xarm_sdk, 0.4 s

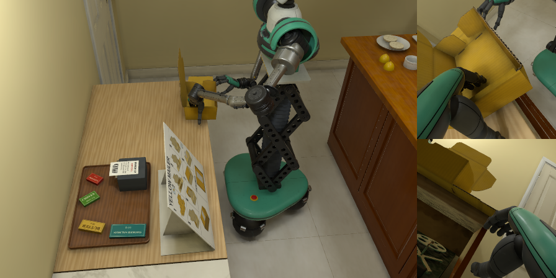R 275 -223 806, 87 24 -42, 41 11 91, 64, tips 15 7 124, 21 86 126, 4 87 125, -13 87 122, -28 89 109. L 401 121 900, 2 6 -100, 8 99 6, 96, tips 15 12 123, 21 -104 125, 4 -106 125, -13 -107 121, -28 -104 102. Base. Camera 501 1681 2126, -7 -75 -66, -100 9 0
right.set_servo_cartesian([275.3, -222.7, 806.0, 114.9, -0.4, 105.5])
right.set_gripper_position(568)
right.move_thumb(14.8, 7.3, 124.5)
right.move_index(21.2, 86.4, 125.7)
right.move_middle(4.1, 86.7, 125.5)
right.move_ring(-12.8, 87.2, 121.9)
right.move_little(-27.7, 89.0, 109.3)
left.set_servo_cartesian([400.7, 121.3, 900.5, 176.5, 0.6, 175.4])
left.set_gripper_position(850)
left.move_thumb(14.7, 12.0, 122.6)
left.move_index(21.2, -104.2, 124.7)
left.move_middle(3.9, -106.3, 125.1)
left.move_ring(-12.7, -106.5, 121.3)
left.move_little(-28.0, -103.9, 102.5)
base.move(0.0, 0.0, 0.0)

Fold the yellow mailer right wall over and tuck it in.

right.set_servo_cartesian([282.3, -224.6, 804.7, 114.9, 0.0, 105.8])
right.set_gripper_position(850)
right.move_thumb(14.7, -12.6, 122.6)
right.move_index(21.2, 106.0, 123.9)
right.move_middle(4.0, 106.8, 124.6)
right.move_ring(-12.8, 106.4, 122.0)
right.move_little(-27.6, 103.4, 102.9)
left.set_servo_cartesian([400.2, 124.0, 892.5, 174.6, 0.1, 175.4])
left.move_thumb(14.7, 12.1, 122.6)
left.move_index(21.3, -106.2, 124.6)
left.move_middle(3.9, -104.6, 126.9)
left.move_ring(-12.7, -106.7, 121.3)
left.move_little(-28.3, -104.2, 101.7)
base.move(-0.1, 0.1, 0.0)
